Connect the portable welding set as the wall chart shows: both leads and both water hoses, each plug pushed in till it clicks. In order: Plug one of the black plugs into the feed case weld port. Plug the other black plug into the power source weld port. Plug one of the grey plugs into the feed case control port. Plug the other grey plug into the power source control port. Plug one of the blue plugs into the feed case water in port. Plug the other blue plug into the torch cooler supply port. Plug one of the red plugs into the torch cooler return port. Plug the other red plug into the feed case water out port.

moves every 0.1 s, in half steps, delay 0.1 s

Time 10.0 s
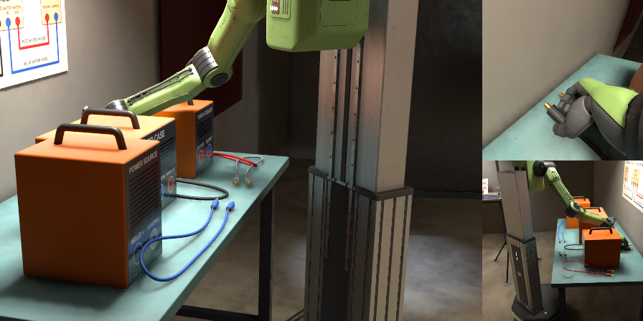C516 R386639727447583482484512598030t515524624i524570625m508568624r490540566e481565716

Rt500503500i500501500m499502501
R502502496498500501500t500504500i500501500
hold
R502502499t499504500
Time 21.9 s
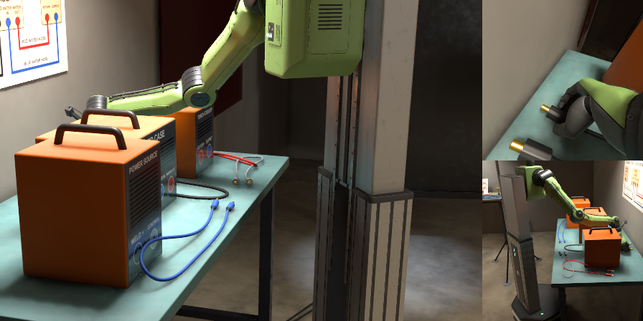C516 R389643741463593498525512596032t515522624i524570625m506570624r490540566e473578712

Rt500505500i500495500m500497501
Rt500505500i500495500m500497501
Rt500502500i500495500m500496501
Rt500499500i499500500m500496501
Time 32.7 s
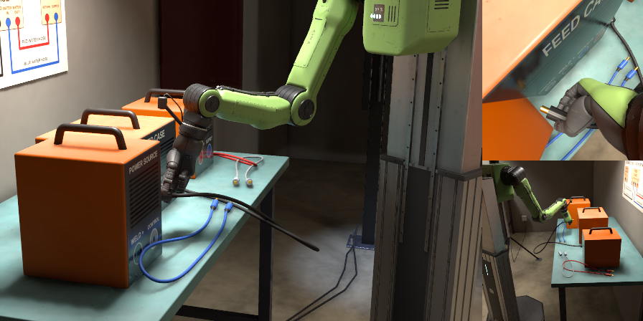C516 R459621613473564428489572569020t515528624i523563625m507563624r490543555e533583674

R518548582518530481500
R518544586518530483500
R514532573516524486500
R509522553512518492500
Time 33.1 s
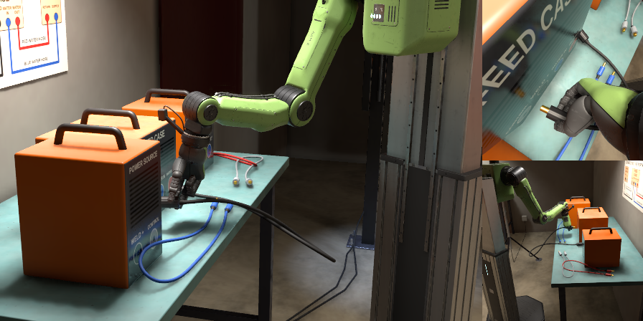C516 R463632632469577445516562577020t515528624i523563625m507563624r490543555e533584681

R506510526
R504504509
R500500500501500497500
hold
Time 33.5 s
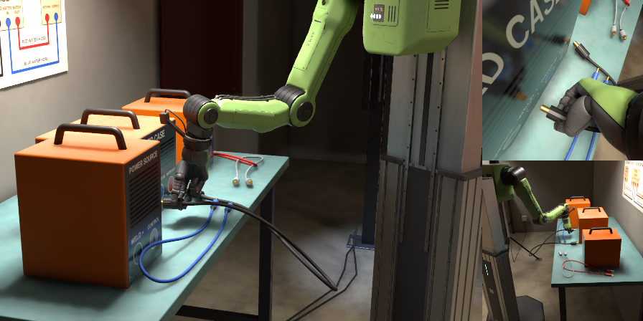C516 R464634635467579448519560578020t515528624i523563625m507563624r490543555e534585683

hold
hold
hold
hold
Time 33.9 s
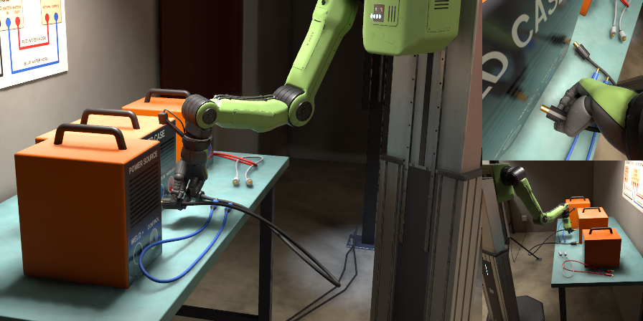C516 R463634635468579448520559578020t515528624i523563625m507563624r490543555e533585683

hold
hold
R491500500498504501500
R483500501499508503500
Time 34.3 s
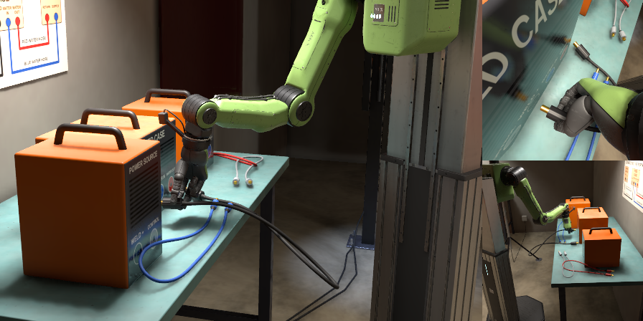C516 R463634635468579448520559578020t515528624i523563625m507563624r490543555e533585683

R487500501
hold
hold
hold
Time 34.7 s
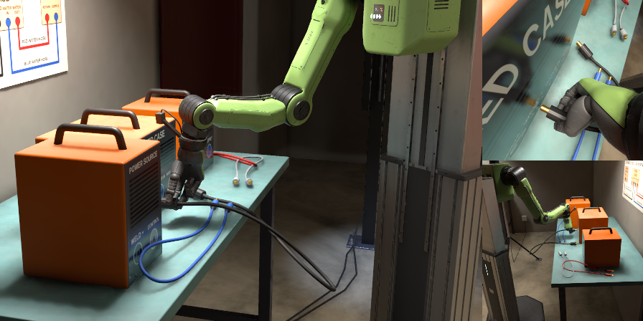C516 R461634636465579449522559577020t515528624i523563625m507563624r490543555e532584682

R497498499500502500500
R493498499
R489498501
R491498500502500499500
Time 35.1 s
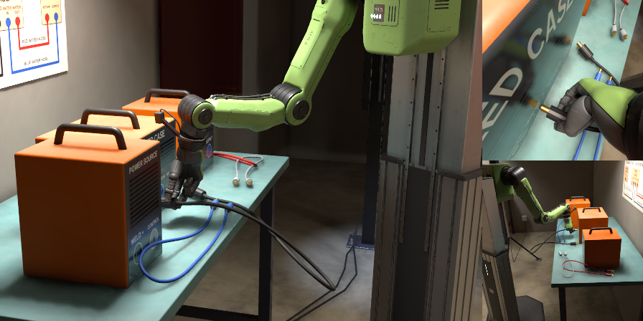C516 R460634636465579450522559577020t515528624i523563625m507563624r490543555e531584682

R493498499
R494500501
hold
hold
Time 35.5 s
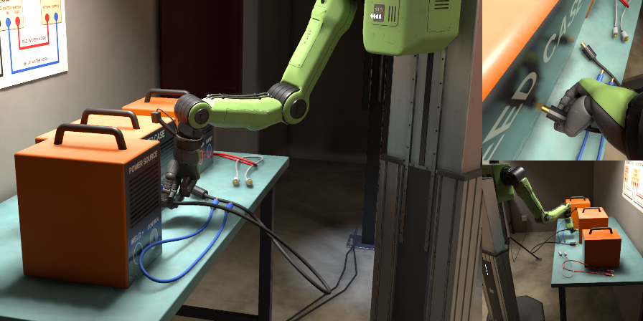C516 R458633637465579450522559578020t515528624i523563625m507563624r490543555e530583682

hold
hold
R499498498
R497498499
R491498500502500499500
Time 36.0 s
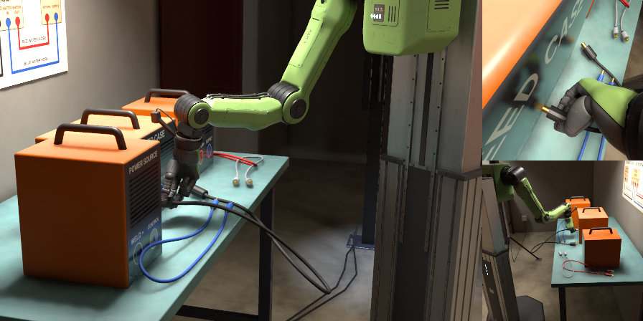C516 R458633637465579450522558578020t515528624i523563625m507563624r490543555e529583682

R485496500
R485496500
hold
hold
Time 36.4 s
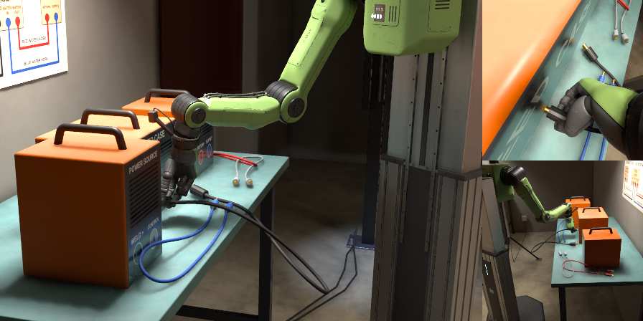C516 R457633637465580451522557579020t515528624i523563625m507563624r490543555e528582681

hold
hold
R489496501500500500500
R484494503
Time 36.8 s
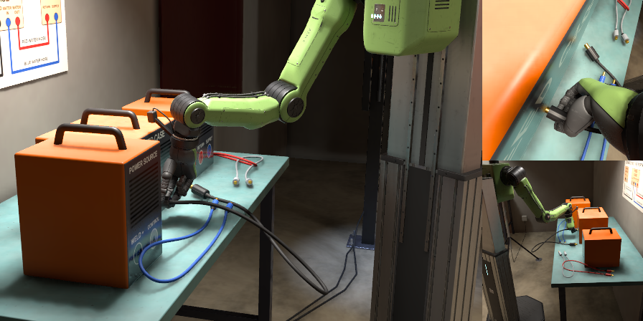C516 R456633637465580451522557579020t515528624i523563625m507563624r490543555e528582681

R479494503
R476494505501502502500
R477492502t511537484i498479492
Rt507538483i498480493m499483492
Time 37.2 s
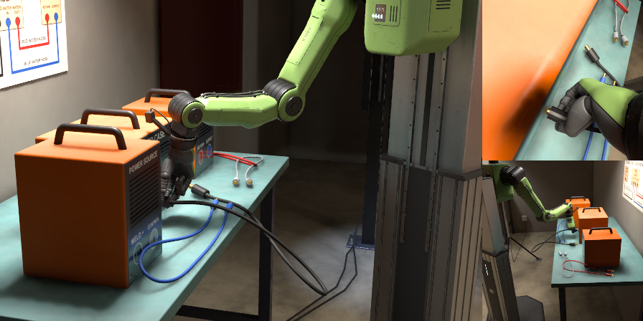C516 R455633638466581453523556580020t513528624i523563625m506563624r490543555e526581681

R481492502
R479494503499500503500
hold
R482492500
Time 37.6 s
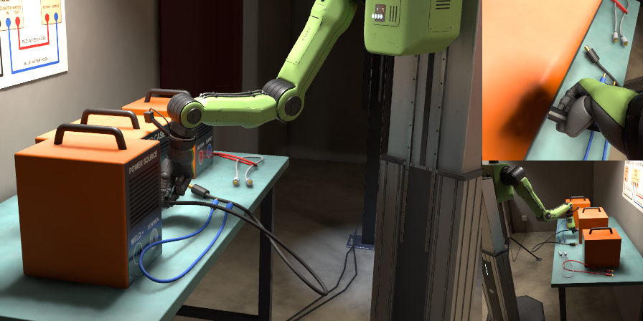C516 R455633638466582453523555580020t511529624i523563625m506564625r490543555e526581681

hold
hold
R478492501
R474492501
R472492502
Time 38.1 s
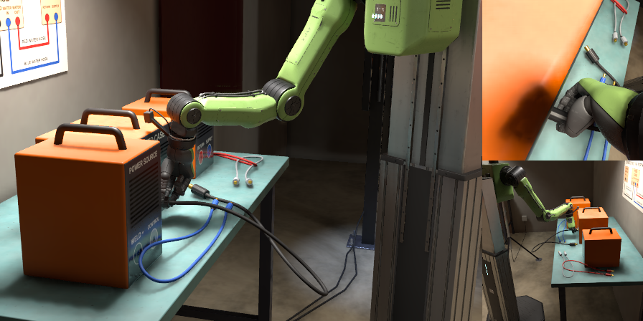C516 R455633638466582453523555580020t510529624i523563625m506564625r490543555e526581681

hold
hold
hold
R472492502
R469492504499500503500
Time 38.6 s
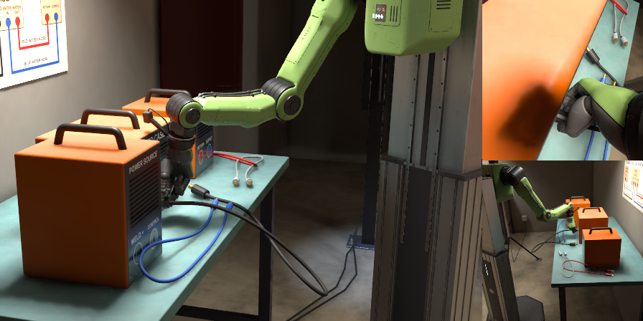C516 R455633638466582454523555580020t509529623i523564626m506564625r490543555e525580680

R469492504
hold
hold
hold
R467492504
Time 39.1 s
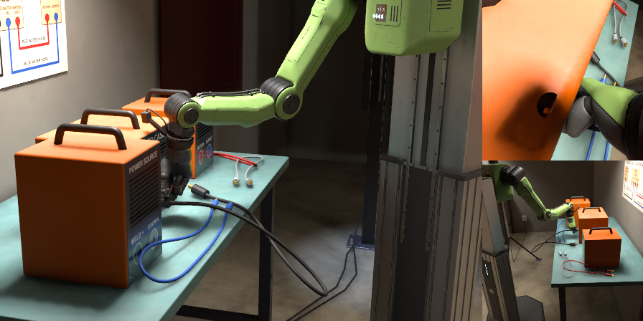C516 R454633638467582454524554580019t507529623i523563625m506564625r490543555e524580680

R464492504
R465492505
R467492504498498505500t514536484
R469492504
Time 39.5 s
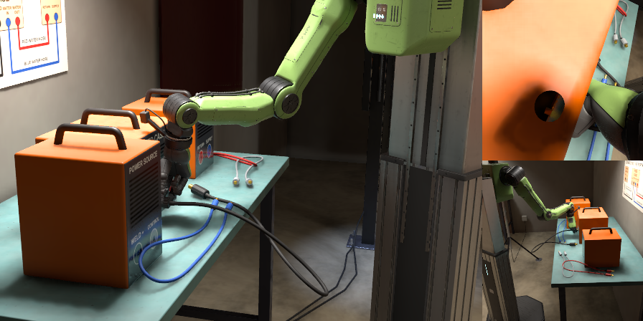C516 R453633638467583454524554581019t504530623i523564626m507564625r490543555e524579680

hold
hold
R467490504
R463490506500500504500
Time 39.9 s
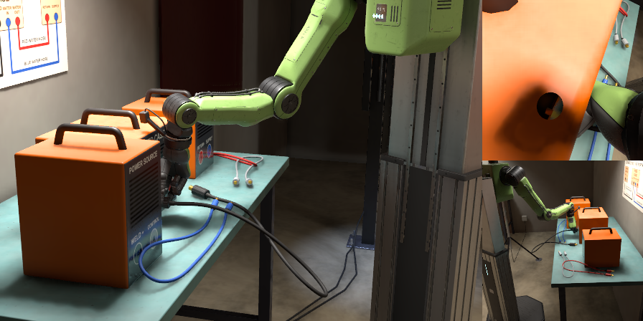C516 R453633639467583454523554581019t503530622i523564626m507564625r490543555e523579680

R463492506
hold
hold
R482490500495500504500
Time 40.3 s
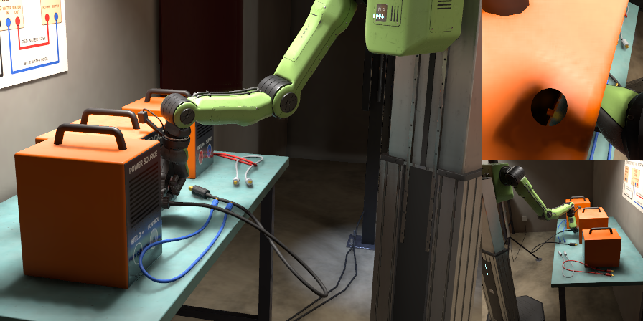C516 R452633639467583455524554581019t501530622i523563626m507564625r490543555e523579679

R498490496
R512490492494498505500
R523490492493498503500
R523490492
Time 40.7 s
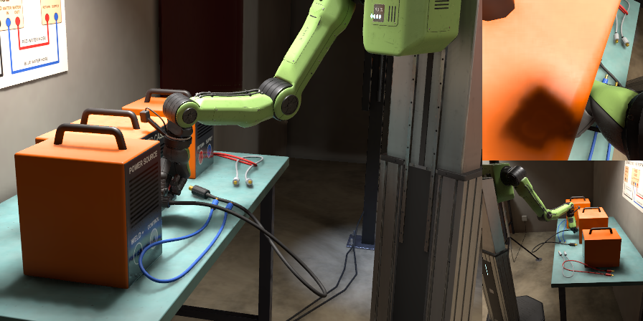C516 R453633638465581453523556580020t505529623i524564626m507565625r490543555e525580681

Rt510536484
hold
hold
R509490496t507536484i496478491
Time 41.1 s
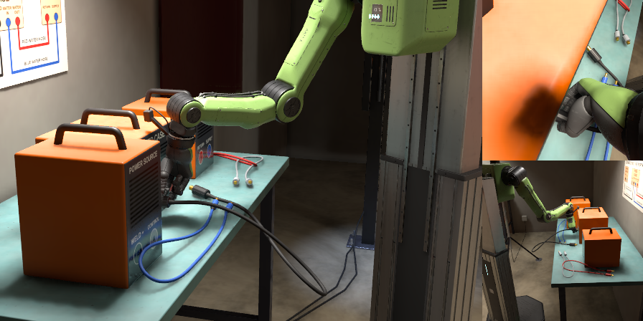C516 R454633638465580452523557579020t509530623i524565626m508565626r490543555e527581681

R504488498500498500500
R497488499502498499500t506536484m498482491
R493488499
hold
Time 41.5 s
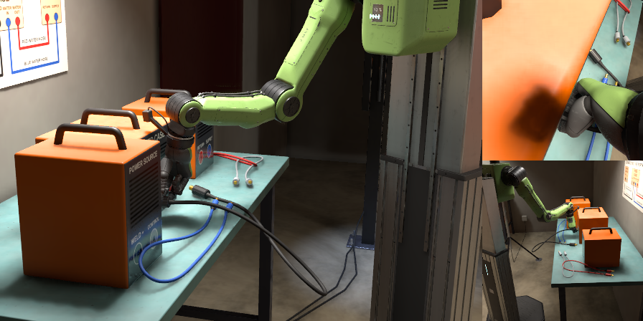C516 R454633638466581453522556580020t507530623i524565626m507565626r490543555e526581681

R496488500
R496488500499500503500t507535485m498481491
hold
hold
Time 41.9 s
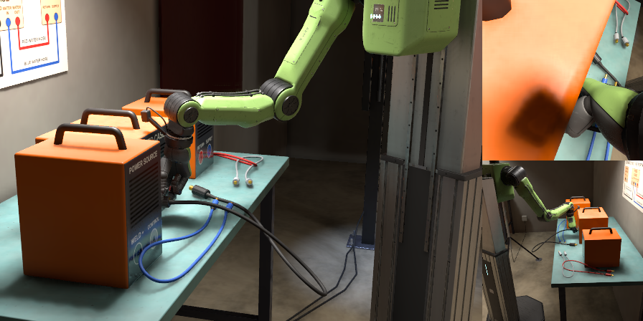C516 R453633638466582453523555580020t505530623i523565626m506565626r490543555e525580681

R494488501
R489488501
R489488501
hold
Rt508534485i498479492
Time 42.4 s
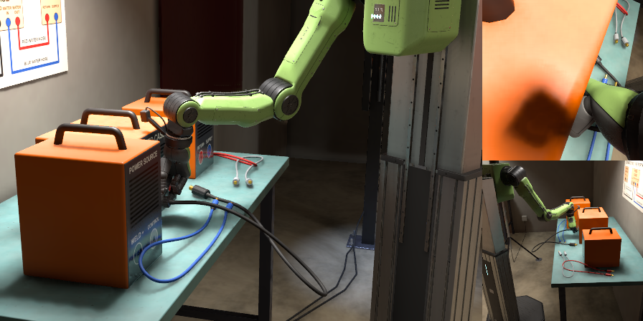C516 R453633638466582454523555580020t504530623i523565626m506565626r490543555e525580680

hold
R489488501
R486488502499498503500
R481488502
Rt515536485
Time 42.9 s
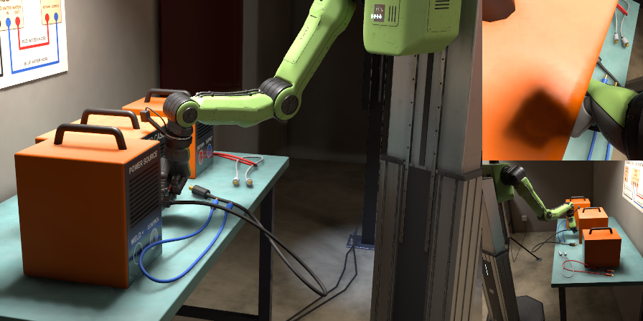C516 R453633638466582454524555580020t504530623i524565626m506565626r490543555e524580680

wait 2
R481488502
hold
R478488504
R473488504499500503500
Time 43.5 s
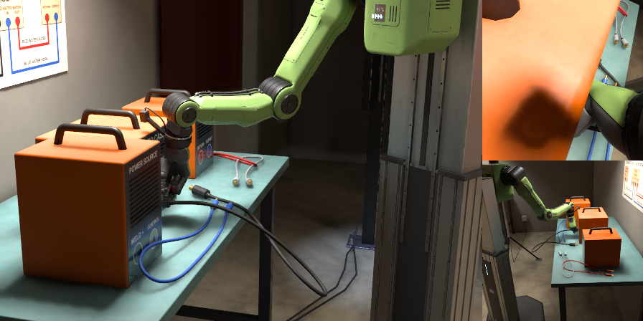C516 R453633638467582454524554581020t504530623i524565626m506565626r490543555e524579680

hold
R473488504
R473488504498498505500
hold
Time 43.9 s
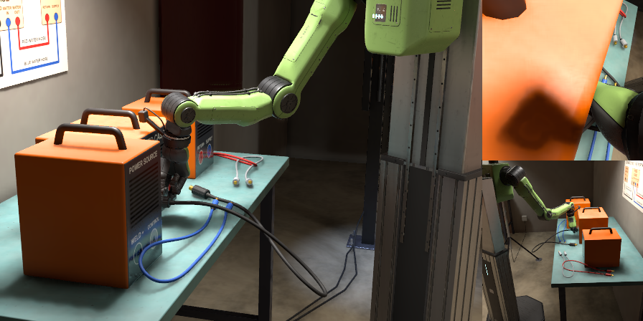C516 R453633638467583455524554581019t503530623i524565626m505566626r490543555e523579679

hold
R469488505
R466488507
hold
R468486506
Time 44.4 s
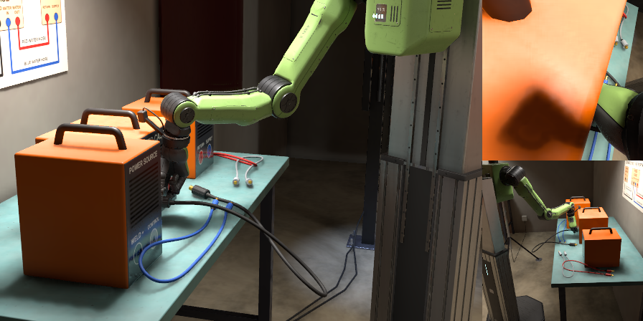C516 R452633639467583455524553581019t502530622i524564626m505565626r490543555e523579679

hold
hold
R485488500
R500490496494500505500
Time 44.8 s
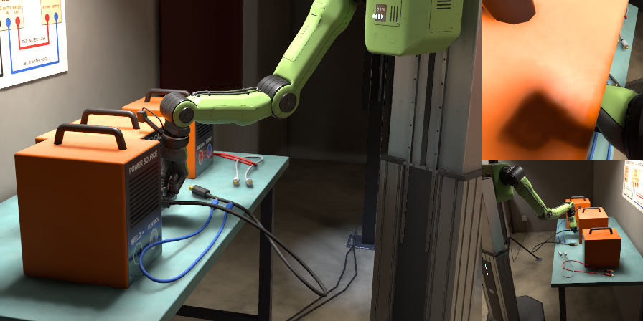C516 R452633639467583455524554581019t502530622i524564626m505566626r490543555e523579680

R514498491494500505500
R524506489493498503500
R524506491
hold
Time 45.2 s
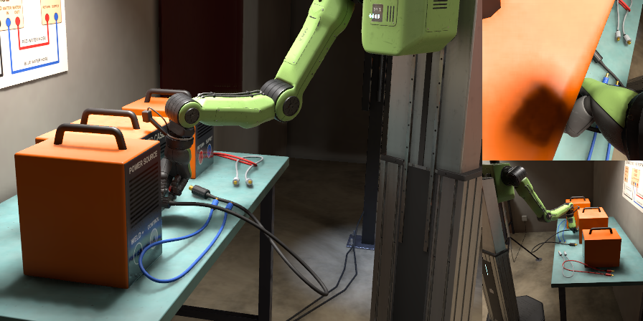C516 R454634638465580452522558579020t506530623i525564626m507565626r490543555e527581681

R510502493t512536484
hold
R501502497
hold
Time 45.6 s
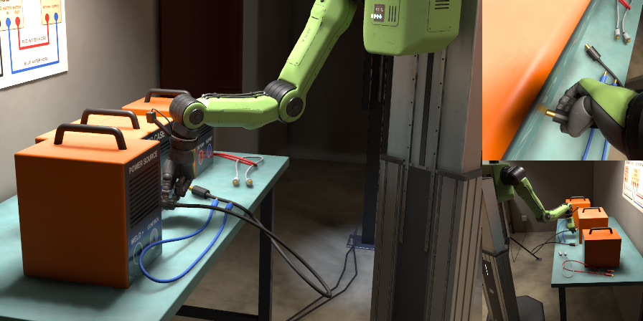C516 R455634637465580451522558579018t502531622i525563625m506565626r490543555e527582681

R504500500
R510502498498500501500
R511500495
R502494495
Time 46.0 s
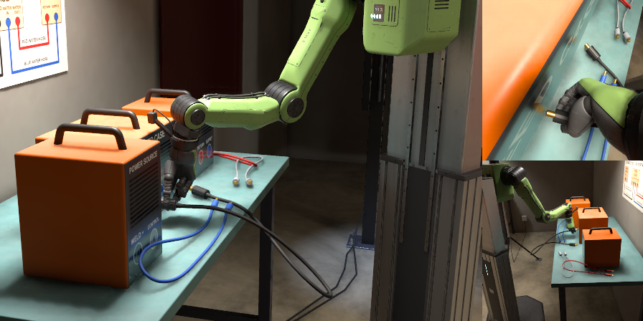C516 R457634637465580451522558578018t502531622i525563625m507565626r490543555e529582682

R491486495
R491490495
Rt517535484i496482493m499480490
hold
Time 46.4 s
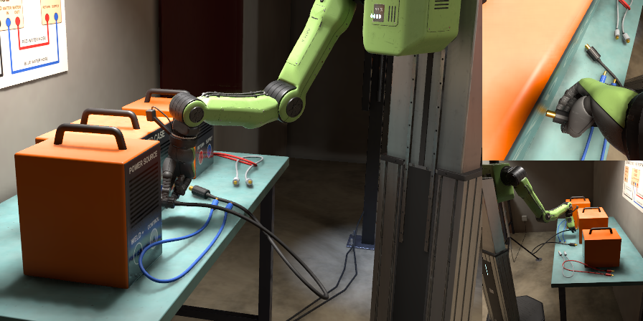C516 R455632636465580451522558578018t502531622i525562625m507566626r490543555e527582681

hold
hold
Rt518534485
R497498499
R492496502502500499500
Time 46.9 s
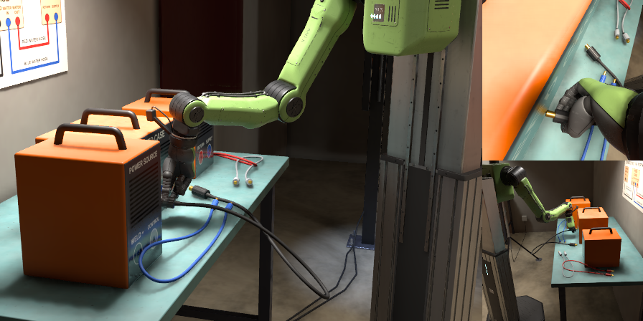C516 R455632636465580451522558578017t502531622i524562625m508566626r490543555e527582681

R486496504
R482496504
R479496503500502500500
Rt521534485m497479489
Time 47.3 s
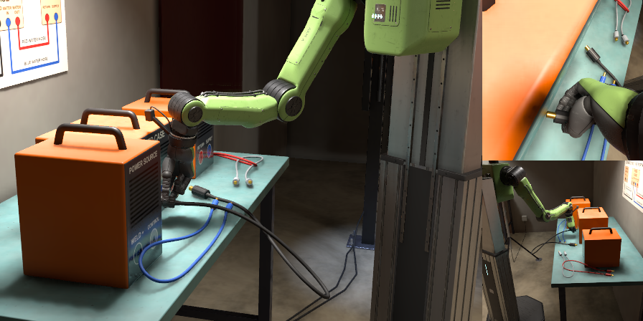C516 R455632637466581452522557579017t500532621i524562625m508566626r490543555e526581680

hold
Rt519533486i497482493m498480491
hold
hold
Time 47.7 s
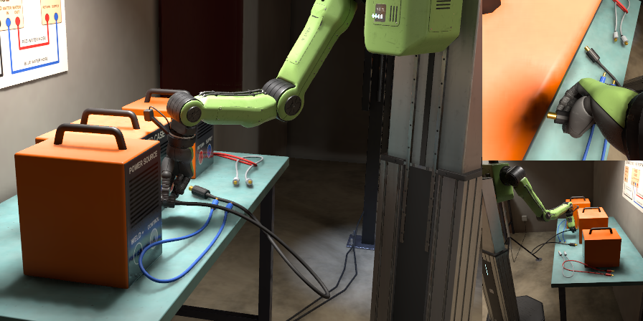C516 R455632637466581452523556579017t499532621i523562625m506566626r490543555e526580680

R478496501499500503500
R475496503
R476494500499500503500
hold
